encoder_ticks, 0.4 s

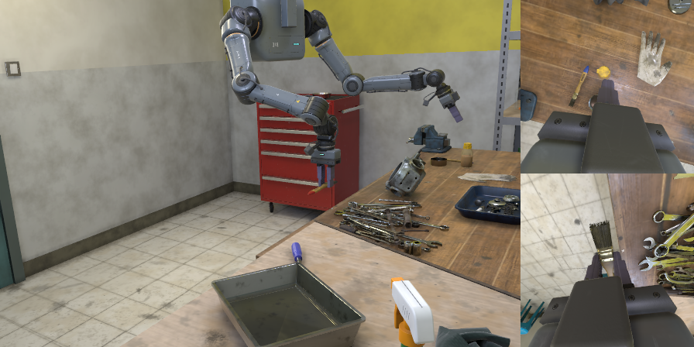R joints 34 28 -38 60 -74 -47 -5, 504 -283 862, 0 0 -100, 99 13 0, 24. L joints 25 15 18 71 -10 -68 4, 636 513 1000, 45 21 -87, 29 -95 -8, 0. Torso joints 597. Base. Camera 1503 -1610 1317, -69 69 -24, 71 70 -4
2440,2366,1610,2735,1207,1509,1990,24,2330,2217,2256,2850,1940,1270,2093,0,597,0,0,2048

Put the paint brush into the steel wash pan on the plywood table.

2368,2504,1662,2844,1162,1577,1981,0,2330,2217,2255,2851,1940,1270,2094,0,597,0,0,2048
